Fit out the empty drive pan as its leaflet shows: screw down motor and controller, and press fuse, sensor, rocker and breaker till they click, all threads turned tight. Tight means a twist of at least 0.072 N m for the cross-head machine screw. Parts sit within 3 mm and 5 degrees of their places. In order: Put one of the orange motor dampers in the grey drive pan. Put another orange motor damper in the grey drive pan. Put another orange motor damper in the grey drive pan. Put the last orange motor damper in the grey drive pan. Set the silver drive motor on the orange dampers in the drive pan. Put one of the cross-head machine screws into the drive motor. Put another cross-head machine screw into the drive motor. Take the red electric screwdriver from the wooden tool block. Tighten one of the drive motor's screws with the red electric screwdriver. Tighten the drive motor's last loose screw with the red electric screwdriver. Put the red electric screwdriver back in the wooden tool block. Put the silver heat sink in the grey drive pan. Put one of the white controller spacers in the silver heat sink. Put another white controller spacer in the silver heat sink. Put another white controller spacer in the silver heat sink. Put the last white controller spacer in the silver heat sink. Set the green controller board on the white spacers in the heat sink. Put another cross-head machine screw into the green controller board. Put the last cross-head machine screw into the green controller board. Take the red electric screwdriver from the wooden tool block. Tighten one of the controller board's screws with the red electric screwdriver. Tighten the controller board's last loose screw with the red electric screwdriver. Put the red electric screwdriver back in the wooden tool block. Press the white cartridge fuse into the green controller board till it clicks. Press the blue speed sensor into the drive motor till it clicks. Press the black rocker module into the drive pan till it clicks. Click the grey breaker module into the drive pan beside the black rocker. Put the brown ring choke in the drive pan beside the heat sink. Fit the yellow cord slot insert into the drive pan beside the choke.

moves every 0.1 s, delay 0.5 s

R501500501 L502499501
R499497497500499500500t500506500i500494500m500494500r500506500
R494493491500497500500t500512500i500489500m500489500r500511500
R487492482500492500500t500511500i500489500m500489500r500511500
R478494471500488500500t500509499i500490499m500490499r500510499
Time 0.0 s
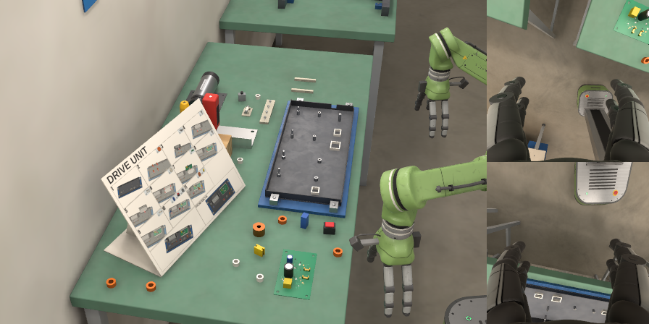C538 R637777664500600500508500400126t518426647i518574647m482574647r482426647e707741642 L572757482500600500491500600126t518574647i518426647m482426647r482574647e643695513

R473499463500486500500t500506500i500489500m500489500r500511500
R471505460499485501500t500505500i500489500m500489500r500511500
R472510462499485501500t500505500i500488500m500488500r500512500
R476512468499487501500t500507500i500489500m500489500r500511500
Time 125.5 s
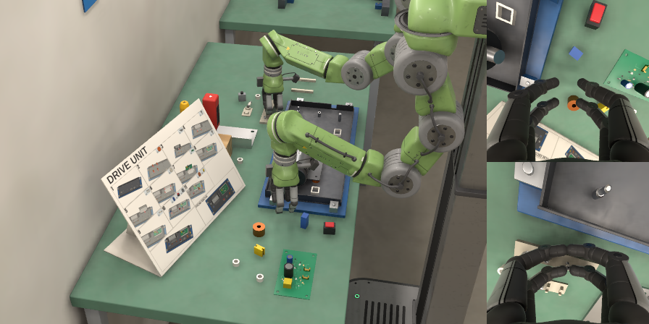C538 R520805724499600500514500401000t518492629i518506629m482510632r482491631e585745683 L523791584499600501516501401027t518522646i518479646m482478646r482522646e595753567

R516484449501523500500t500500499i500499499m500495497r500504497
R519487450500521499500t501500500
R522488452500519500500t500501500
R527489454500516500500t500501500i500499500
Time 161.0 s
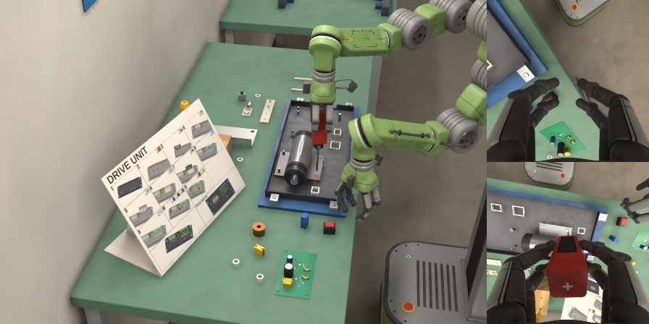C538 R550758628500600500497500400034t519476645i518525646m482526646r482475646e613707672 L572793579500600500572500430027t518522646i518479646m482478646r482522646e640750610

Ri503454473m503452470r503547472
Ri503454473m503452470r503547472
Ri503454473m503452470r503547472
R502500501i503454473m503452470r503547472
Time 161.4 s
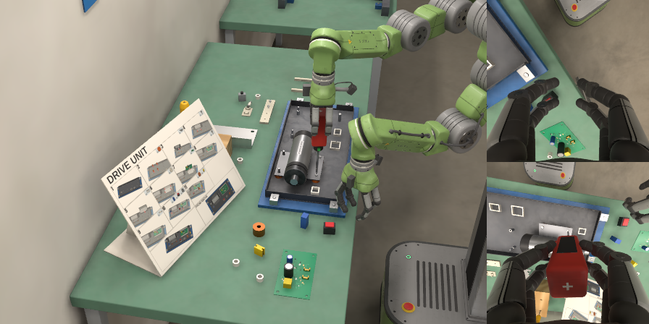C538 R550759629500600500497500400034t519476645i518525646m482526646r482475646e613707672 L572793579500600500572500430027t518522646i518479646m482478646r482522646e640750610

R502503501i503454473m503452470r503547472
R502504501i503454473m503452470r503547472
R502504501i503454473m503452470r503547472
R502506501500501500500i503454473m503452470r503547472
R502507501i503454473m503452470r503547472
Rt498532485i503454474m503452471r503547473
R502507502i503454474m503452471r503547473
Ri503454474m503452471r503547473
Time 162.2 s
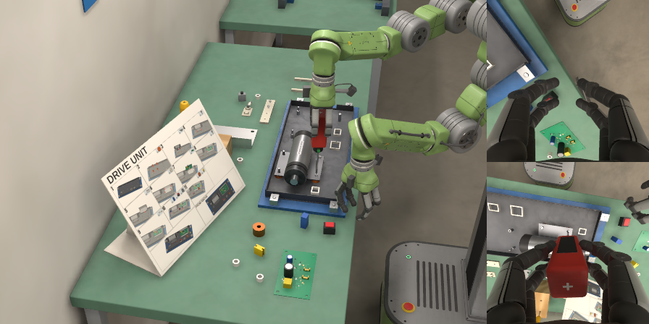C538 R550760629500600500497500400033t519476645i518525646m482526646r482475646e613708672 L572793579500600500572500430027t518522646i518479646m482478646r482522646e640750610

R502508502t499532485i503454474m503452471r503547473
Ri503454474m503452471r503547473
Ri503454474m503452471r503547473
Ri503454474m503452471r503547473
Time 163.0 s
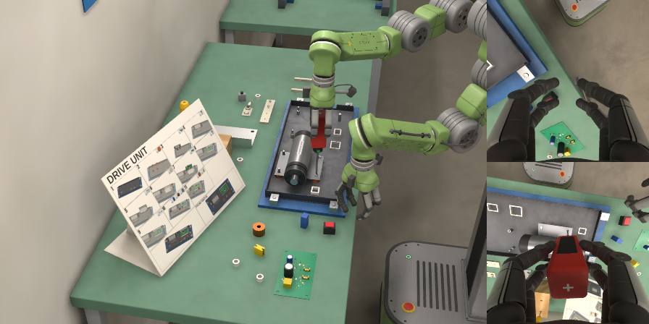C538 R550761629499600500497500400033t518475645i518525645m482526646r482475646e613708672 L572792579500600500572500430027t518522646i518479646m482478646r482522646e640750610

Ri503454474m503452471r503547473
Ri503454474m503452471r503547473
Ri503454474m503452471r503547473
R502507502500501499500i503454474m503452471r503547473
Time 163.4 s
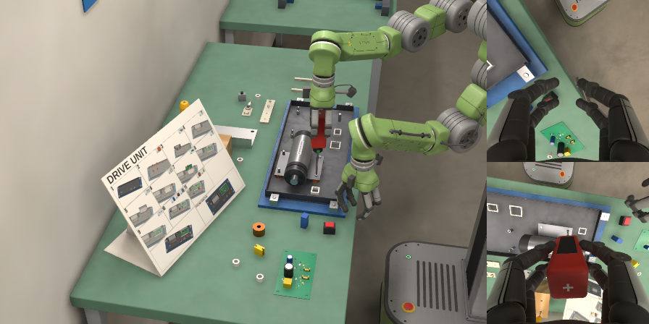C538 R550761629499600500496500400033t518475645i518525645m482526646r482475646e613708672 L572793579500600500572500430027t518522646i518479646m482478646r482522646e640750610

Ri503454474m503452471r503547473
Ri503454474m503452471r503547473
R503508501i503454474m503452471r503547473
Ri503454474m503452471r503547473
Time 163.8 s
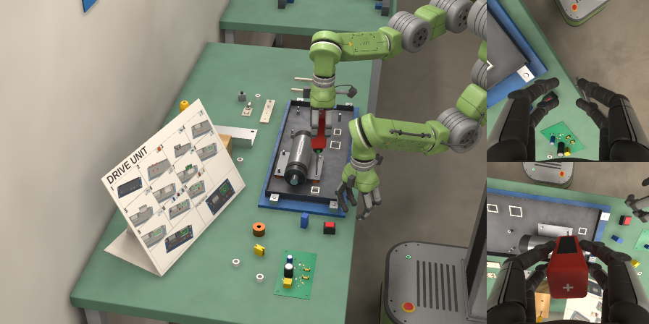C538 R550761629499600500496500400033t518475645i518525645m482526646r482475646e613709672 L572792579500600500572500430027t518522646i518479646m482478646r482522646e640750610

Ri503454474m503452471r503547473
R502507502i503454474m503452471r503547473
Ri503454474m503452471r503547473
R502507502i503454474m503452471r503547473
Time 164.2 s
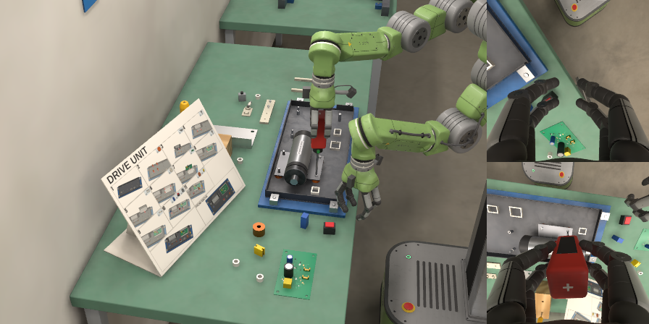C538 R550761629500600500495500400033t518475645i518525645m482526646r482475646e613708672 L572793579500600500572500430027t518522646i518479646m482478646r482522646e640750610

Ri503454474m503452471r503547473
R503507502500501500500i503454474m503452471r503547473
Ri503454474m503452470r503547473
Ri503454474m503452470r503547473
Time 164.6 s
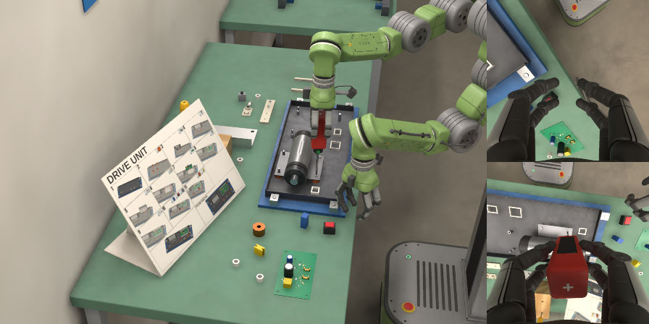C538 R550761629499600500495500400033t518475645i518525645m482526646r482475646e613708672 L572792579500600500572500430027t518522646i518479646m482478646r482522646e640750610

R502507502i503454474m503452470r503547473
Ri503455474m503452470r503546473
R502508502i503455474m503452470r503546473
Ri503455474m503452470r503546473
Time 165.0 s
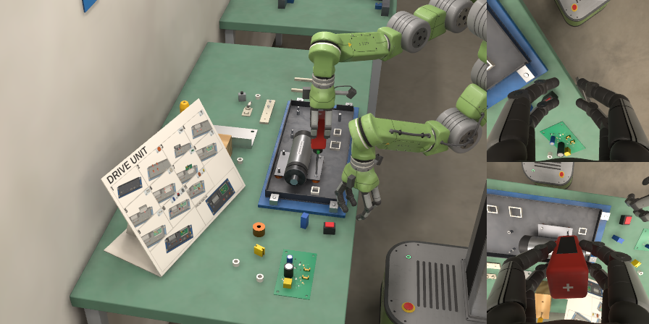C538 R550761629499600500494500400033t518475645i518525645m482526646r482475646e613709672 L572792579500600500572500430027t518522646i518479646m482478646r482522646e640750610

Ri503455475m503452470r503546473
R503507501500502499500i503456475m503452470r503546473
R500499500500500500500i503457476m503451470r503546474
Ri503457476m503451471r503546474
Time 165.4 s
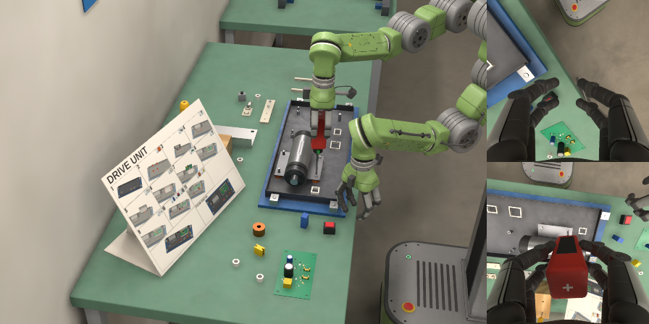C538 R550761629499600500495500400033t518475645i518524645m482526646r482475646e613709672 L572792579500600500572500430027t518522646i518479646m482478646r482522646e640750610

Ri503457475m503451470r503546473
R502499501i503457475m503451470r503546473
Ri503457475m502451470r503546473
R502498501i503457475m502451470r503546473
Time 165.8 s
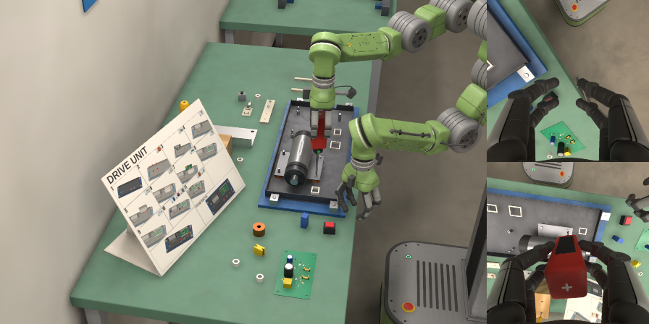C538 R550761629500600501496500400033t518474645i518523645m482526646r482476646e613708672 L572792579500600500572500430027t518522646i518479646m482478646r482522646e640750610

R502493501i503457476m502451470r503546474
R502486502i503457476m502451470r503546474
R502476506i503456475m502451470r503546473
R504468513t501534483i500455473m500452472r500547472
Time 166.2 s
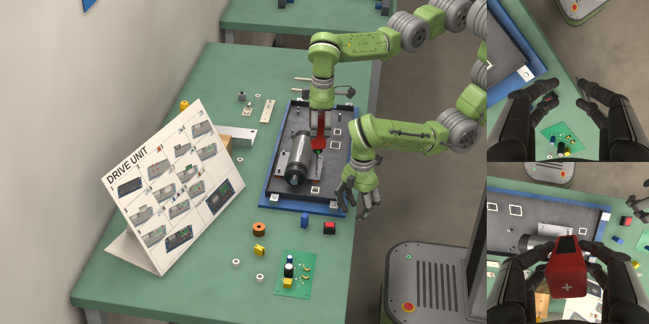C538 R550761629500600501497501400033t518474645i518523645m482526646r482475646e613708672 L572793579500600500572500430027t518522646i518479646m482478646r482522646e640750610

R508468528
R517493543
R515507544
R510510536
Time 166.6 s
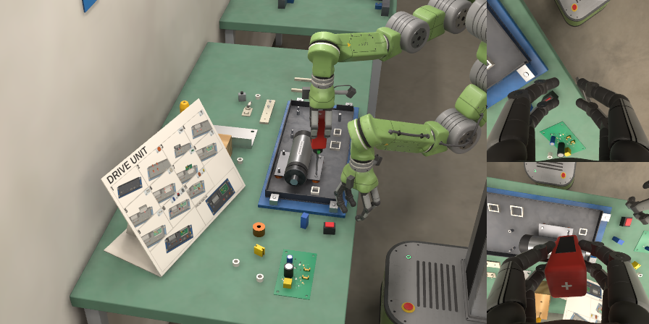C538 R550761630501600501497501400034t518474646i518524646m482526646r482475646e614709673 L571793579500600500572500430027t518522646i518479646m482478646r482522646e640751610

R505511523
R503509512
R503504506
R504500503
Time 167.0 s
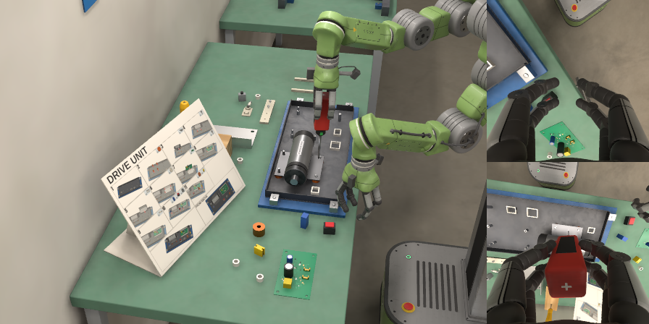C538 R555754646498600499495499400033t520476645i518524645m482526646r482475646e619712682 L572792580499600500572501430027t518522646i518479646m482478646r482522646e640750610

Rt498532485r500548471
hold
hold
hold
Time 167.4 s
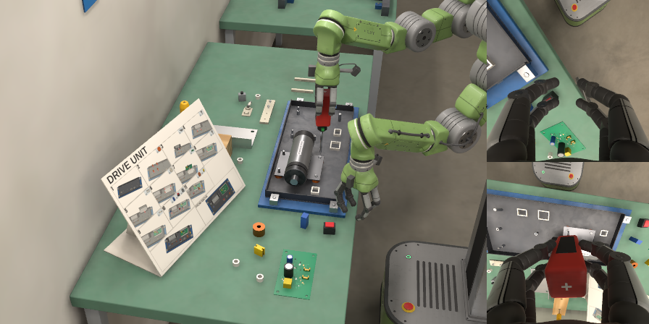C538 R555757651499600500495500400033t520476645i518524645m482526646r482475646e622715686 L571793579500600500572500430027t518522646i518479646m482478646r482522646e640750610

hold
hold
hold
hold
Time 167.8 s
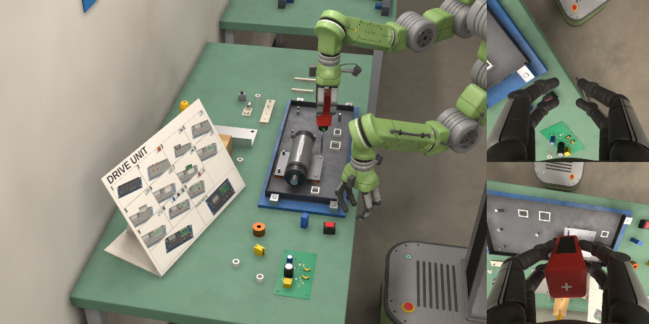C538 R556757651499600500495500400033t519475645i518524645m482526646r482475646e622715686 L572792579500600500572500430027t518522646i518479646m482478646r482522646e640750610

R501501500
R499504500501500500500
R499503500
hold
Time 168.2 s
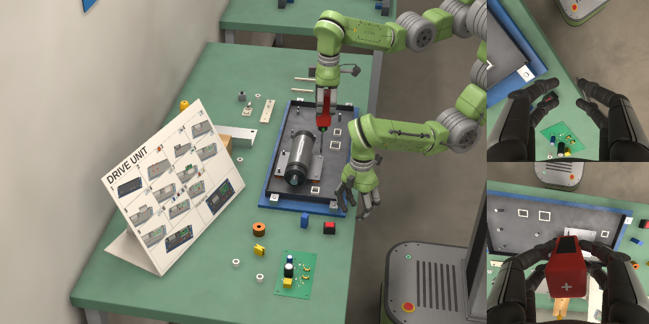C538 R555757651499600500495500400033t519475645i518524645m482526646r482475646e622715686 L572793579500600500572500430027t518522646i518479646m482478646r482522646e640750610

hold
hold
R502499502
R502501501
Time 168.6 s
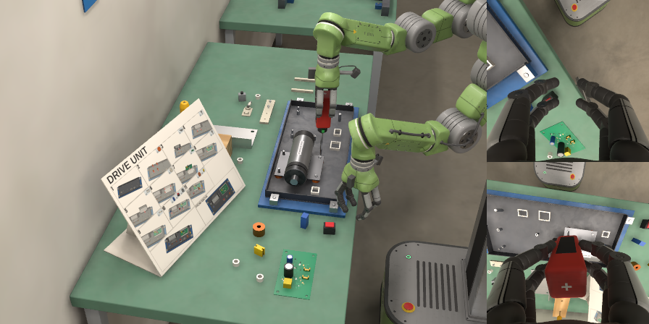C538 R555759651500600502495502400033t519475645i518524645m482526646r482475646e621716685 L572793579500600500572500430027t518522646i518479646m482478646r482522646e640750610

R502503501i501454472m501453472r501548471
R501504501i501454472m501453472r501548471
R501504501i501454472m501453472r501548471
R502505501i501454473m501453472r501548471
R502506502500501500500i501454473m501453472r501548471
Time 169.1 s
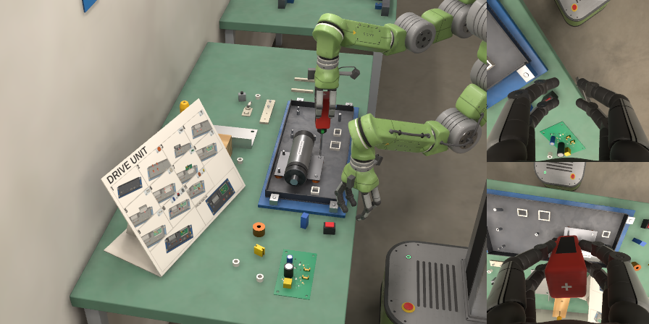C538 R555759651499600501495501400033t519475645i518524645m482526646r482475646e621716685 L572793579500600500572500430027t518522646i518479646m482478646r482522646e640750610

R502507502i501454472m501453472r501547471
Ri501454472m501452472r501547471
R502507502i501454472m501452472r501547472
Ri501454472m501452472r501547472
